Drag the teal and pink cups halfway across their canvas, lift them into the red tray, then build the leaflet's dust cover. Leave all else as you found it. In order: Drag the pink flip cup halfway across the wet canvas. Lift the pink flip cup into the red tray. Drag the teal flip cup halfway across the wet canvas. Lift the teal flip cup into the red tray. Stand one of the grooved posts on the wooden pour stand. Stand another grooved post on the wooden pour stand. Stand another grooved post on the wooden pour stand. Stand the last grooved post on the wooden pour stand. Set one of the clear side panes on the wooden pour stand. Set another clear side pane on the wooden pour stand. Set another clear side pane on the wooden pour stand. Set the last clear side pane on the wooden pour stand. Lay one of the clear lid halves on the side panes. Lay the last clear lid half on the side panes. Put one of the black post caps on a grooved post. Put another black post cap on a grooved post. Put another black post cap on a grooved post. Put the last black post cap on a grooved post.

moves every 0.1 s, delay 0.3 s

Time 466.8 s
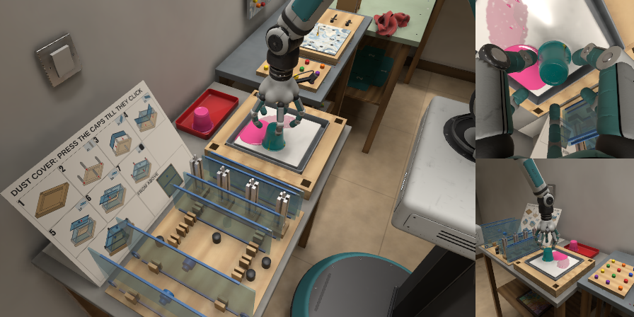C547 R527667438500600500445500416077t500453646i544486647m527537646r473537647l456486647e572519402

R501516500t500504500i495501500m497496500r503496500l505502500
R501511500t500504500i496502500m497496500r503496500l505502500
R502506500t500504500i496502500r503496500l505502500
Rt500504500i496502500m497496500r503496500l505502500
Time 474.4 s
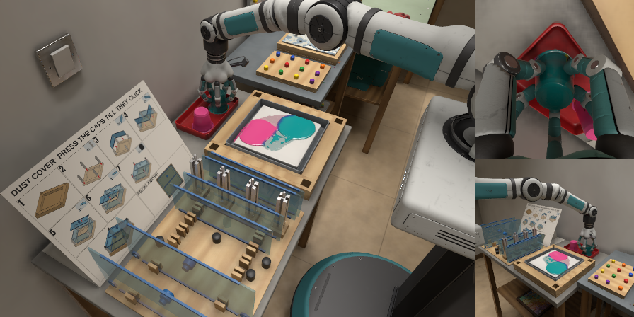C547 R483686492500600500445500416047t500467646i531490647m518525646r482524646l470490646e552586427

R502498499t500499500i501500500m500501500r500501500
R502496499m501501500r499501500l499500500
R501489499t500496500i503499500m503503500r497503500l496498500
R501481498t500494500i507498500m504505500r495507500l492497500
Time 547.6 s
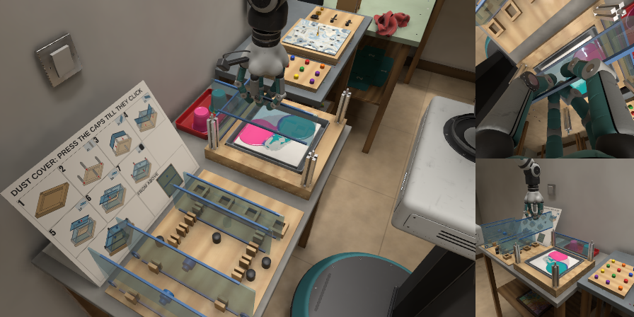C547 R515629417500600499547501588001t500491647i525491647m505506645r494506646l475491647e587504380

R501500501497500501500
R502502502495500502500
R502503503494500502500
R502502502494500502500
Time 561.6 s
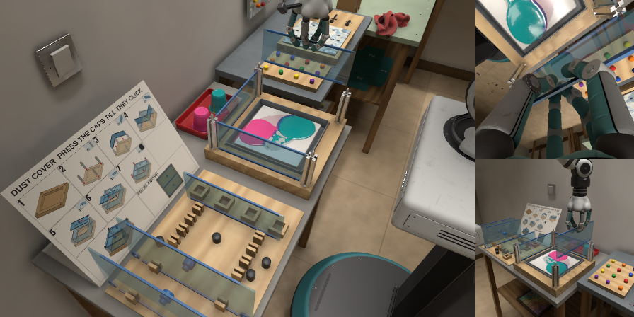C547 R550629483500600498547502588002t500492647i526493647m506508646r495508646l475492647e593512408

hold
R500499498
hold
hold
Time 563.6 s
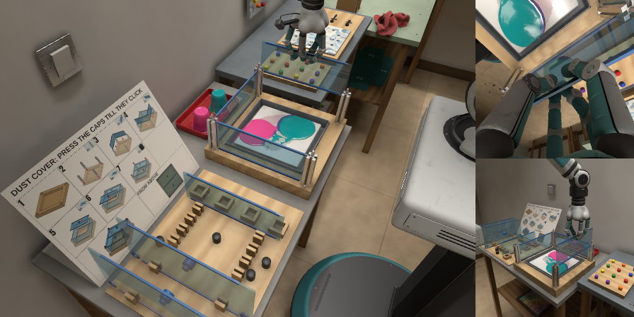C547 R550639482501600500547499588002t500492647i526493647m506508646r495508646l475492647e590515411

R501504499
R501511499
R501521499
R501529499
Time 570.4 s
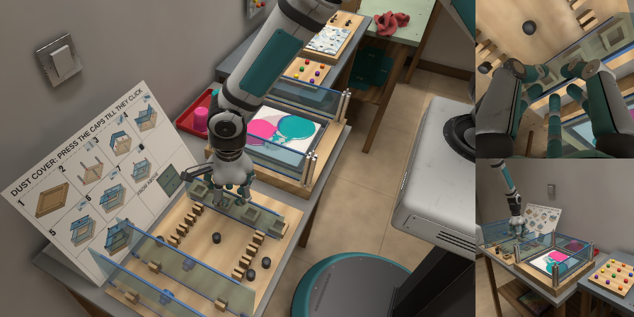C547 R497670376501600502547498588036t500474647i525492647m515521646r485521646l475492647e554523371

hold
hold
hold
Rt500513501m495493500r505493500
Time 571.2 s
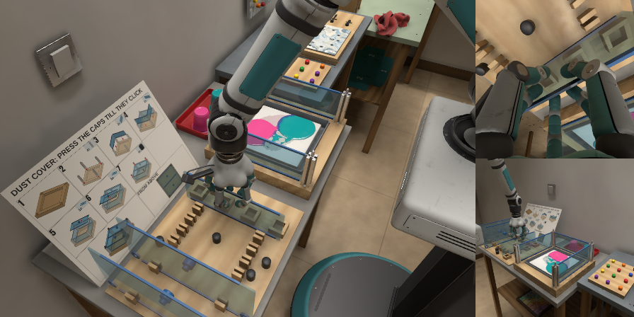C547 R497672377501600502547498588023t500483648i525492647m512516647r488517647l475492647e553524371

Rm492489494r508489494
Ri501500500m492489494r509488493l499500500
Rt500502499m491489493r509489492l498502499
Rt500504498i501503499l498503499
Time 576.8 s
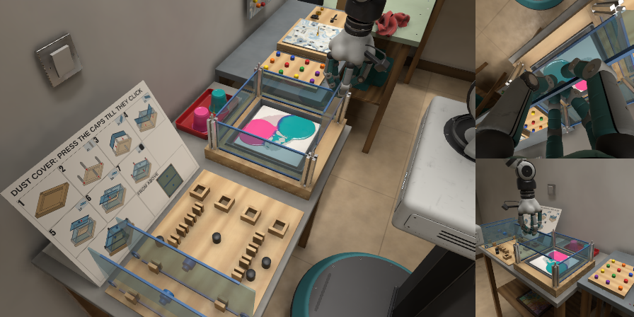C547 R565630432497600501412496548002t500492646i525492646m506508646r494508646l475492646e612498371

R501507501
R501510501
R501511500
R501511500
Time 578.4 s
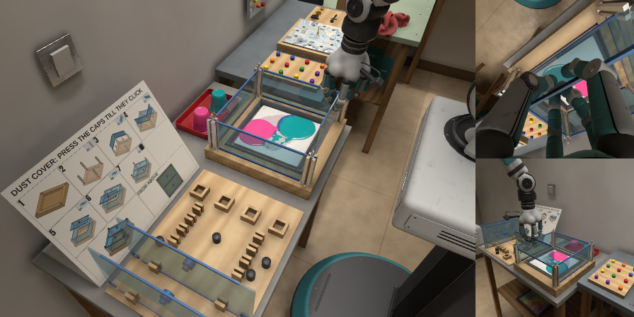C547 R565644432496600501412496547002t500492646i525492646m506508646r494508646l475492646e604500382

R501531500
R501523500
R501514500
R501507499
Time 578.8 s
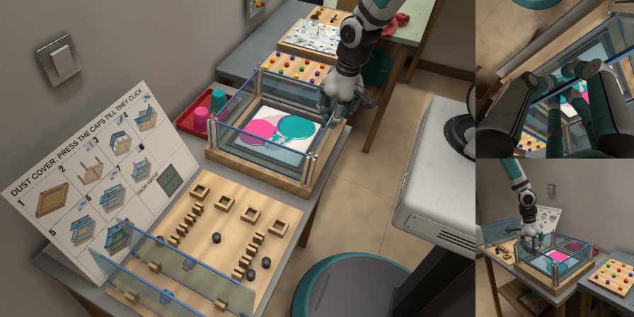C547 R565659432496600501412496547002t500492646i525492646m506508646r494508646l475492646e595505394

hold
hold
hold
R501499500
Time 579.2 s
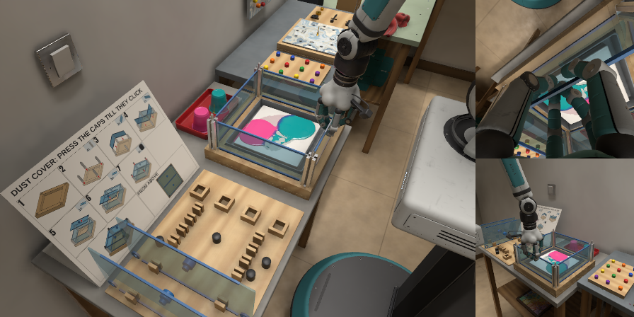C547 R565663432496600501412496547002t500492646i525492646m506508646r494508646l475492646e592507398

Rt500500501i500499500m493492494r507492494l500500501
Ri500499500m498497498r503497498l500500501
Rt500500499i500501500m501500500r499500500l500501500
Ri501502500m501501500r499501500l499502499
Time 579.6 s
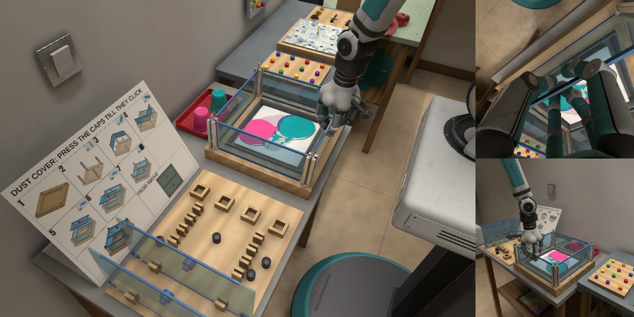C547 R565663432496600501412496547003t500491647i525491647m506507646r494507646l475491647e592507398

R501499499t500500499i502502500m501501500r499501500l498501499
R502498499i502501500r500501500
R502495499t500497500i504500500m501502500r499502500l496500500
R501488499t500491500i508498500m505508499r495507499l492499500
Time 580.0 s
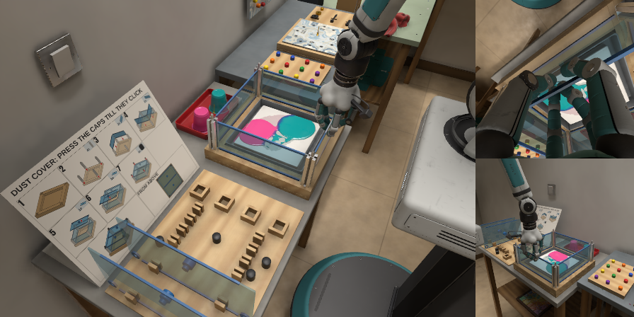C547 R565663432496600501412496547006t500491646i526491647m508509646r493509647l474491646e592507398

R499480498t500485500i511497500m509513499r491513499l489497500
R494474493497500502500t500484500i511496500m509513500r491513500l489496500
R488472486494500503500t500487501r493510501l492497501
R479475478491500505500i503499500
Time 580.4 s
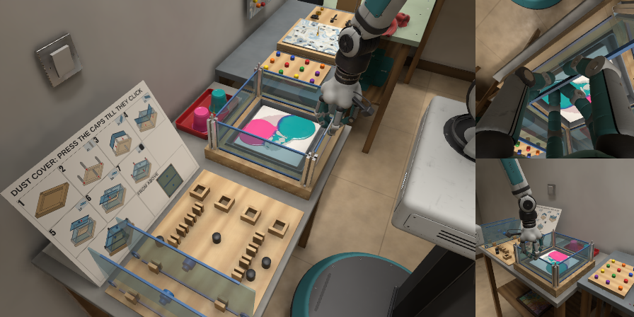C547 R565657431496600501412496547028t500479646i535489647m513518645r487518646l465489646e595505394

R472480471488500506500l499500500
R467485466486500507500i498500500m501501501l501500500
R464488464485499508500i498501500l502500500
R464493463484499508500i497501500l503501500
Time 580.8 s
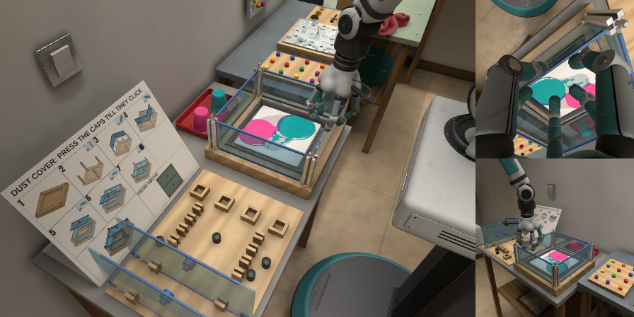C547 R557648422490599489412496547045t500469647i540487647m518524646r482525647l460487647e599502385

R464498463484500508500i497501500l503501500
R464504463484500508500i497501500l503501500
R464508463484500508500i497501500l503501500
R463510463484500509500i497501500l503501500
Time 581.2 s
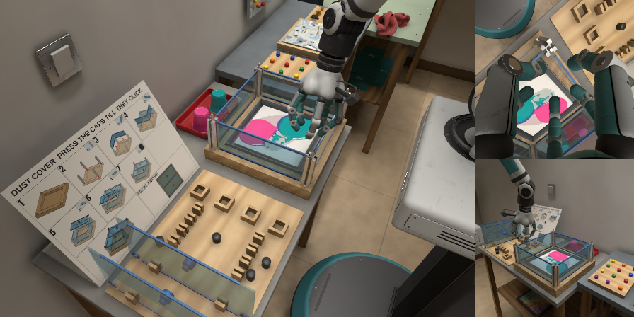C547 R541645406480593468412497548046t500469647i537488647m518525647r482525647l462488647e595503386

R464511463485500509500i497501500l503501500
R464511463485499508500i497501500l503501500
R464512463484500508500i497501500l503501500
R464512462484500509500i497501500l503501500
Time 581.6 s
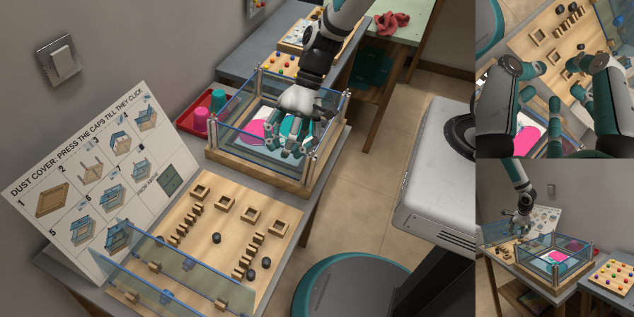C547 R523649387469579447412498548046t500469647i533489647m518525647r482525647l466489647e583508391

R465512462485500509500l503501500
R466514463485500508500
R466518464485500508500
R467522465485500508500
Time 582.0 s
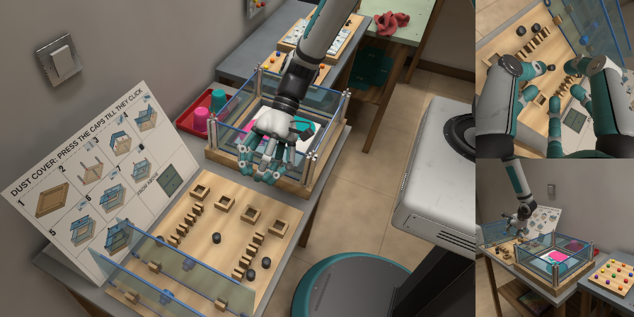C547 R509653373463564433412498547046t500469647i530490647m518525647r482525647l469490647e567519395

R468526466486500507500
R469529467487500507500
R470530468487501507500
R474529471488501506500
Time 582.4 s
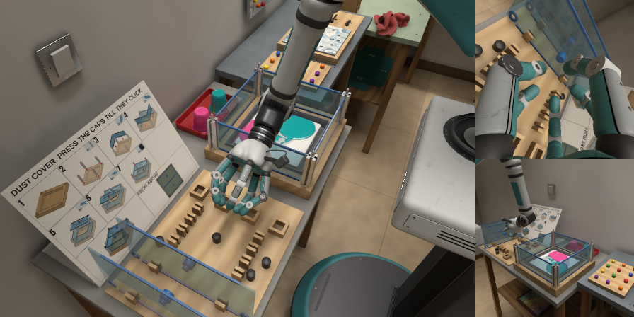C547 R492662355457542420412499547046t500469647i530490647m518525647r482525647l470490647e549536395

R478525475490500505500
R485518483493500504500
R492511489495501503500
R497505495
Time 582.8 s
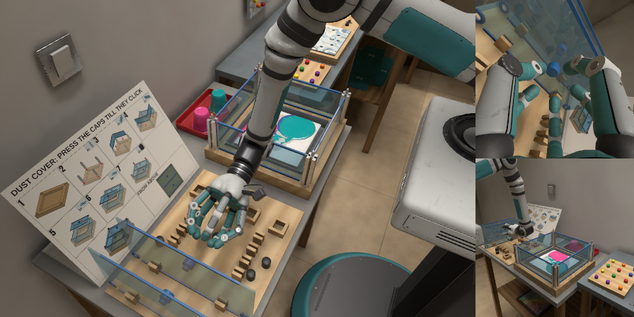C547 R481672345455526415412500547046t500469647i530490647m518525647r482525647l470490647e536557390

hold
hold
hold
hold
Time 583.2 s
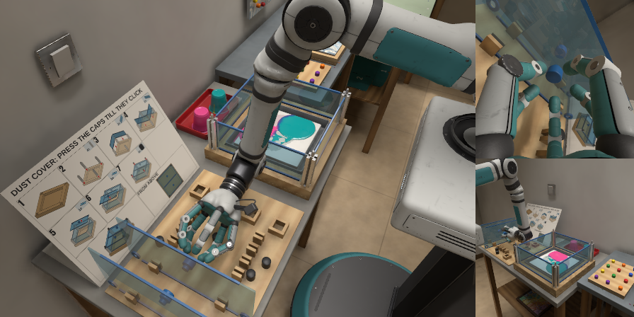C547 R479675341453521414412500548046t500469647i530490647m518525647r482525647l470490647e534563388

hold
R502499501
hold
hold
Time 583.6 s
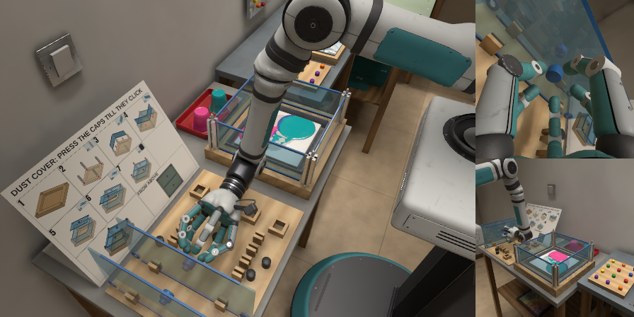C547 R479675341453521414412500548046t500469647i530490647m518525647r482525647l470490647e534563388

hold
R499499497t500504500i497501500m497497500r502497500l503501500
R497500494t500506500i495501500m496495500r503496500l505502500
R495501490t500506500i495501500r503496500
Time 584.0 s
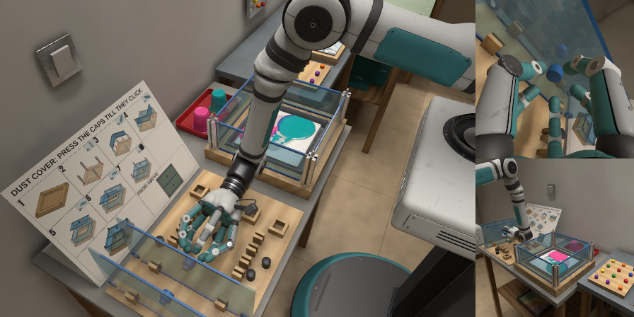C547 R479675342453521414412500548046t500469647i530490647m518525647r482525647l470490647e534563389

R495502487t500506500i495502500m497495500r503496500l505502500
R496501488t500506500i495502500m497495500r503496500l505501500
R497501492t500506500i495502500m496495500r503496500l505501500
R499500496t500506500i495502500m496495500r503496500l505501500
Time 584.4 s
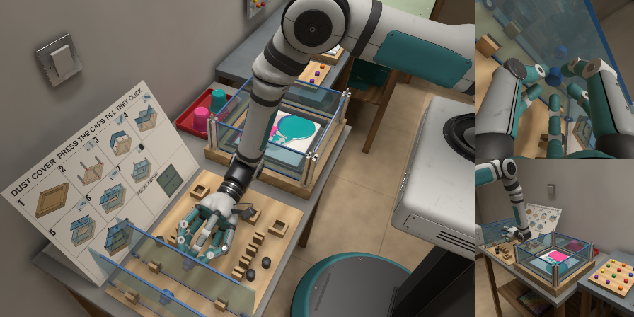C547 R477676338453521414412500548034t500476647i525492647m515520647r485521647l475492647e533564385

Rt500500499i495502500m496495500r503496500l505502500
Ri499500500m499499499r503496500l505502500
Rr503495499l506502499
Rt500505498i492502497m494492496r504495497l507502497
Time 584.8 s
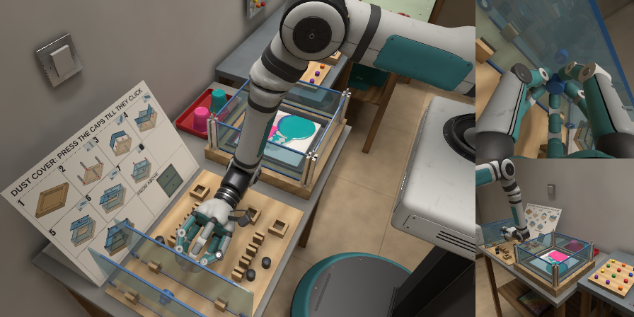C547 R475676335453521414412500548024t500480647i520494647m511516648r488516647l481494647e532564384

Rt500514494i480507489m487481488r511485489l518506489
Rt500519490i473509482m483476482r515479483l525509482
Ri474509483
Rr514481484l524508483
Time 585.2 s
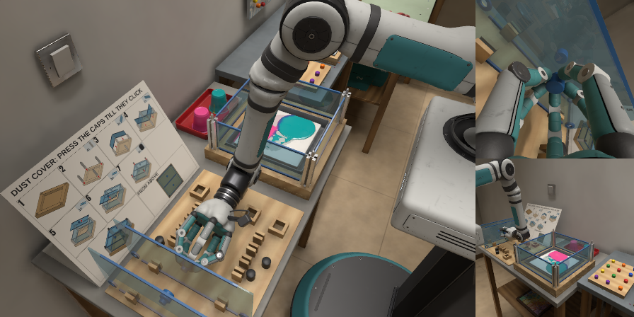C547 R475676335453521414412500548020t500481646i519494647m510515647r490514646l484494647e532564383

hold
hold
R501496501
R501492501
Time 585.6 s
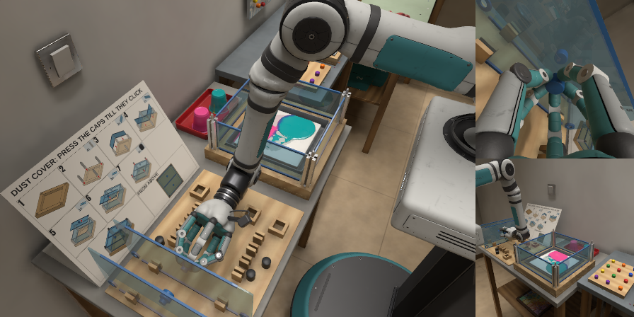C547 R475676335453521414412499548019t500482646i519494647m510515647r490513646l484495646e532565383

R501484501t500518489i473509482m483475480r515480483l525508482
R502477501t500520487i471510479m481473477r517477480l528509479
R502466501t500523485i468511476m480471474r519475477l531510476
R502457501i467511475m479469473r520474476l532510475
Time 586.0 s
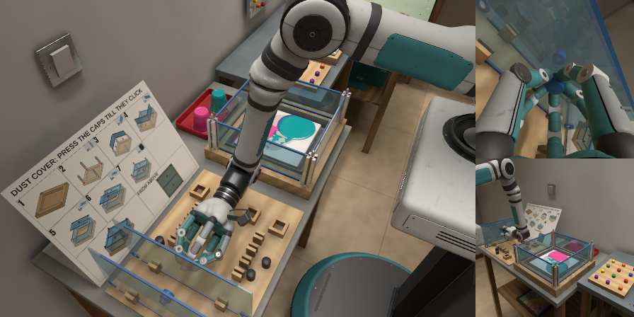C547 R475673335453521414412500548019t500482646i518494647m510515647r490513646l484495646e533562383

R502450503t500523485m480469472
R503449505502499501500
R505452512505499503500
R507457519508498504500
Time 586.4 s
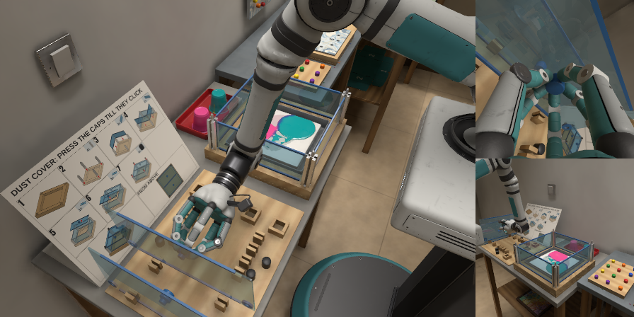C547 R476657336453522414412500548019t500482646i518494646m509515647r490513646l484495646e538547382

R509463527512497505500
R511466533515497506500
R512468536516496506500r520475476l531511476
R513469537517495506500
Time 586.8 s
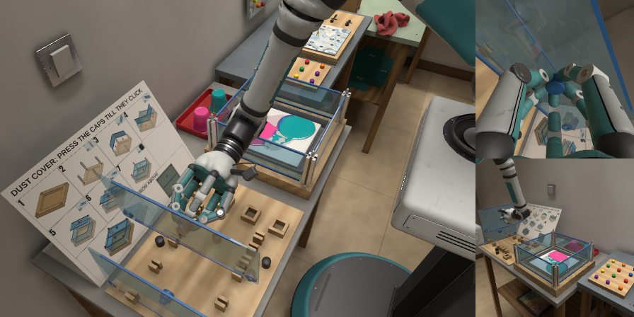C547 R478637345454532417411487544019t500482646i518494646m509515647r490513646l484495646e551529384

R513472537517495506500
R512474536517495506500
R512480536516494506500
R512485537516493506500
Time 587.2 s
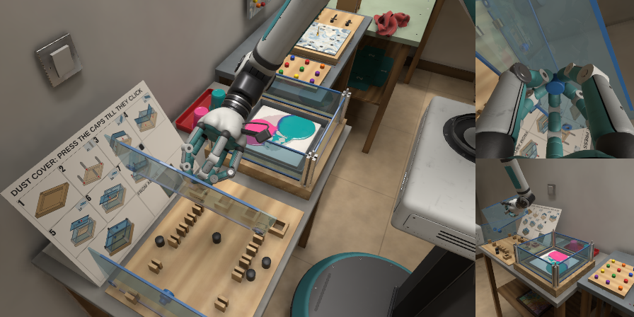C547 R484626361456548424411469533019t500482646i518494646m509515647r490513646l484495646e566516385

R512492537516492505500
R512496537517492504500
R513498536517492504500t499523485m480468471r520475477
R513498536516492504500
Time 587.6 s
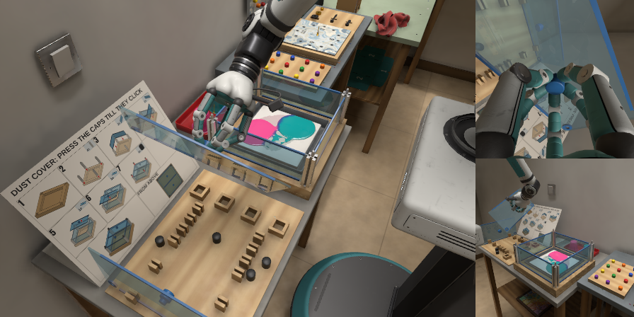C547 R488621377459561433411457515019t500482646i518494646m509515647r490513646l484495646e577510386

R513499536516491504500
R512498537516491503500
R512498537516491503500
R512498536516490503500
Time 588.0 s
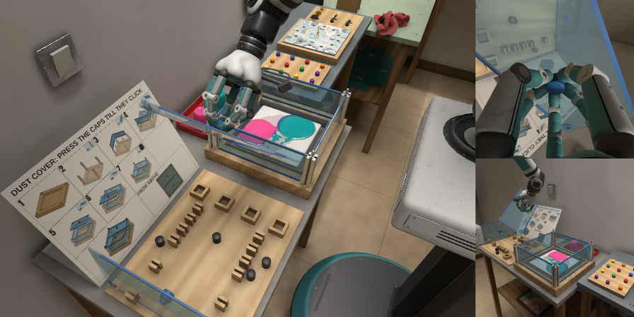C547 R493621390462573443413451495019t500482646i518494646m509515647r490513646l484495646e582507387

R512498536516490502500
R512498536515490501500
R512499536515490501500
R513500535515489500500
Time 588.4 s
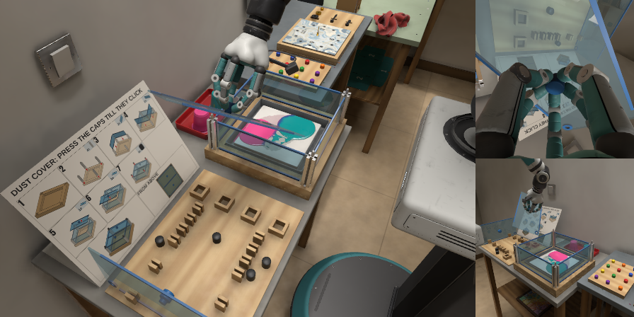C547 R498621406466583456417451472019t500482646i518494646m509515647r490513646l484495646e585506388

R513501536515489500500
R512504536515489499500t499523485r520476477l530511477
R512510535515488499500
R512516535515488499500
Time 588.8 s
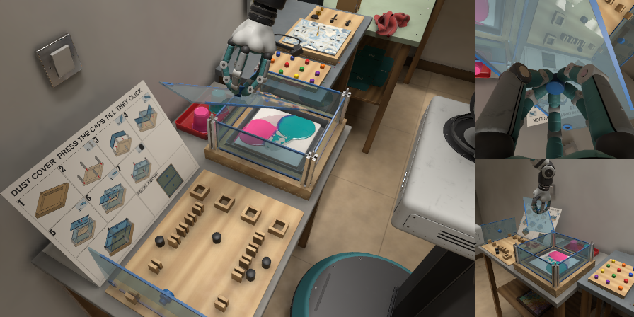C547 R503622422471591470424459449019t500482646i518494646m509515647r490513646l484495646e586506389

R513522535514488498500
R513526536514488497500
R512528536514488497500
R512527534514488497500
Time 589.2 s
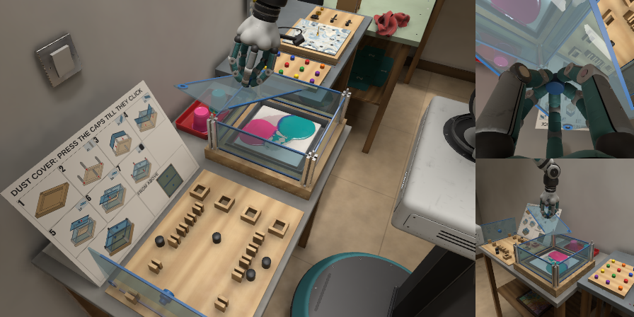C547 R508630440478597487436476427019t500482646i518494646m510515647r490513646l484495646e584508393

R511524531512490497500t499523485m480467470
R510520527510491497500
R508515519508493497500
R505509511505496498500
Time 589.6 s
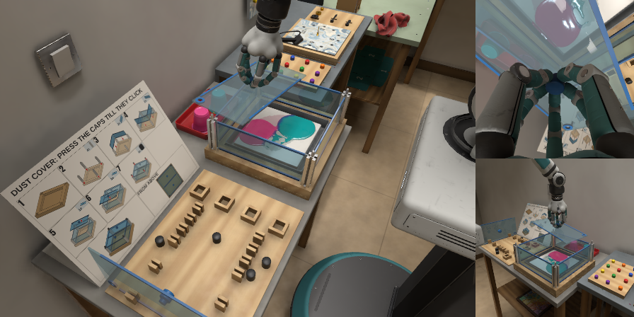C547 R512641453483599501447491416019t500482646i518494646m510515647r490513646l484495646e580513399

R502503505t499523485r520476478
R502500501501500500500t499523485
R501498500501500500500t499523485
R501498499t499523485
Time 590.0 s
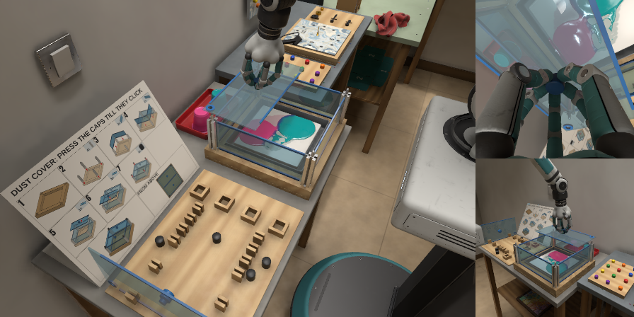C547 R514646459486599507453499412019t500482646i518494646m510515647r490513646l484495646e578515402

Rt499523485
Rt499523485
Rt499523485
Rt499523485
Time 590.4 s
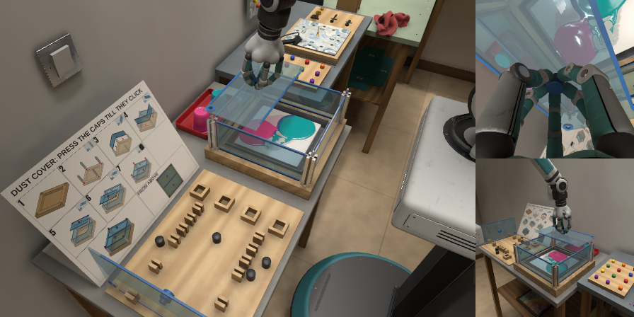C547 R514645459486599508453500412019t500482646i518494646m510515647r490513646l484495646e578515402

Rt499524485l529511478
Rt499524484m480467469
Rt499523484
Rt499523484
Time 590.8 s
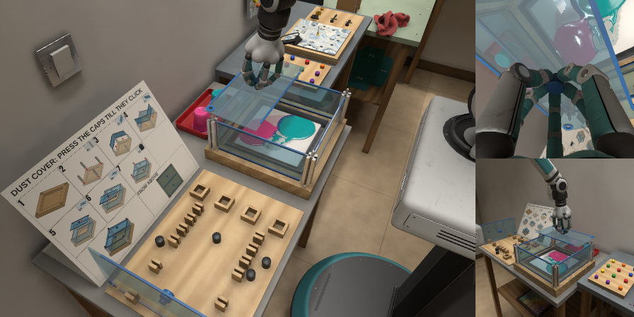C547 R514645459486599508453500412019t500482646i518494646m510515647r490513646l484495646e578515402

Rt499523485r519476478
R501500499t499523485
R501502500499499500500t499523485
R501505500498499499500t499523485
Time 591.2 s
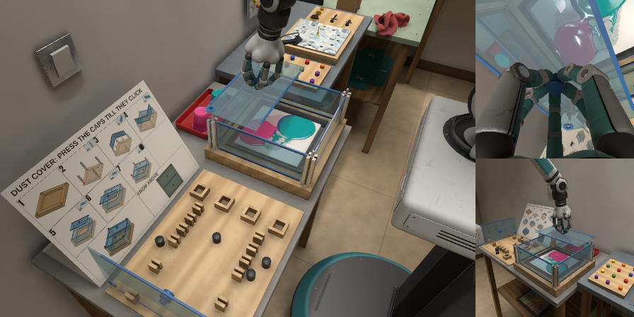C547 R514645459486599508453500412019t500482645i518494646m510515647r490513646l484495646e578515402

R501507501498499499500t499523485
R502509500499499500500t499523485
R502509499t498523485
R502508499t498523484
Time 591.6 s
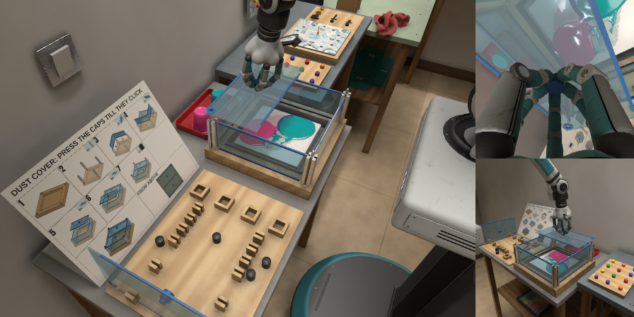C547 R514648459487599505455499411019t500482645i518494646m510515647r490513646l484495646e577517404

R501507500t498523484
R501506500t498523484l529510478
R501505500t498523484
R501503500t498523484m480466468
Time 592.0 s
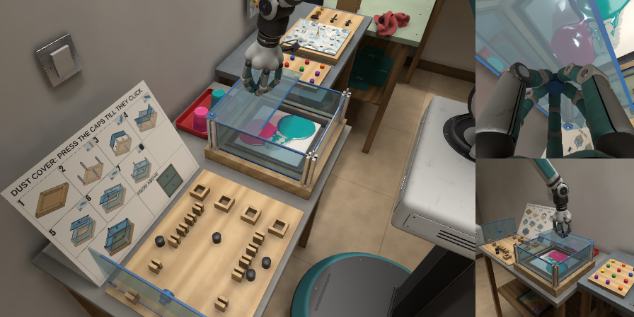C547 R514652459486599505455498411019t500482645i518494646m510515647r490513646l484495646e575518405

Rt498523485i467512475
Rt498523485r519476479
Rt498523485
Rt498523485
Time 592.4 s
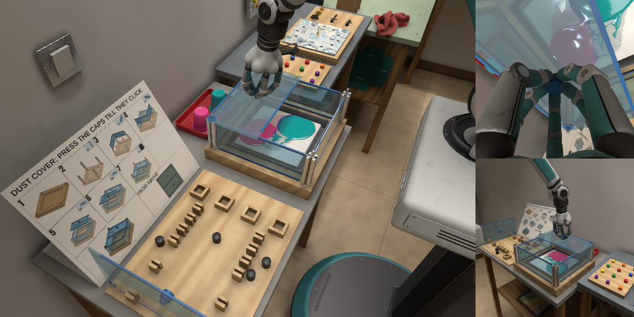C547 R514654459486599505455498411019t500482645i518494646m510515647r490513646l484495646e575519406

Rt499512493i482506489m488481487r511487491l516506491
Rt500500499i499500500m500499500r500499500l501500500
R501498499t500499500i501500500m501500500r500501500l499500500
hold
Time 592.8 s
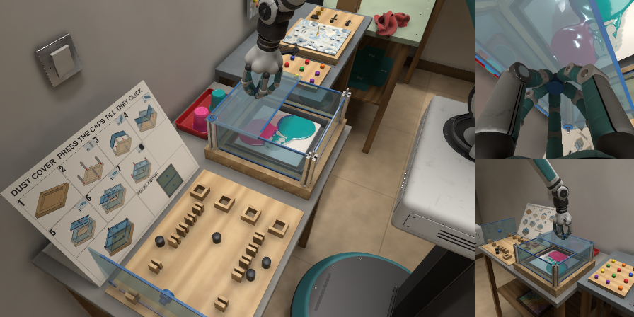C547 R514654459486599505455498411019t500482645i518494647m510515647r490513646l484495646e575519406

R501498500t500500499i500500499m500500499r500500499l500500499
R501496500i500500499m500500499r500500499l500500499
R501492499t500496499i504499499m502503499r497504499l496499499
R501485497499501500500t500490501i508498499m506509499r493509500l490497500
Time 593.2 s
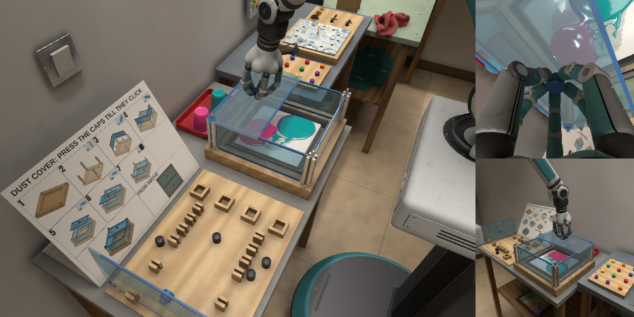C547 R514654459486599505455498411024t500480645i521493647m511517648r489515646l482494647e575519406

R499481492497502501500t500489501i509497499m507509499r493509500l489496500
R496481485495505502500t500493501i506498500m505506500r495507501l492497501
R493486476492508503500t500498501i502499501r498503501
R490493468490510503500
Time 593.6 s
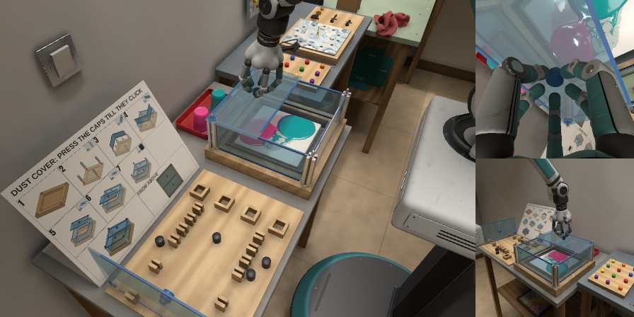C547 R514647457485599503453495412043t500470646i528491646m517524646r483523646l473491646e577517404

R488498463488511503500
R488501461486512503500
R488501461486513503500
R488501461486512503500
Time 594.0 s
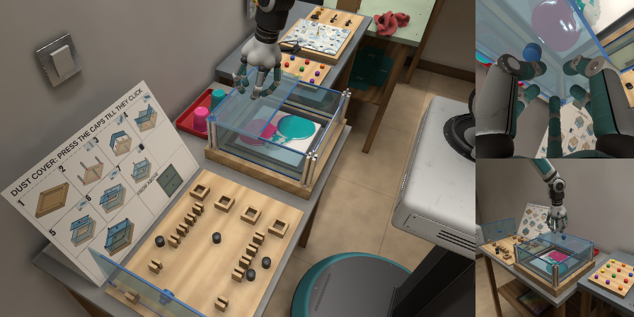C547 R510645445482598493442483420046t500469647i529491647m518525647r482525647l471490647e577514400

R489502460485512502500
R488504460485512502500
R488506461485512501500
R488508461485511501500
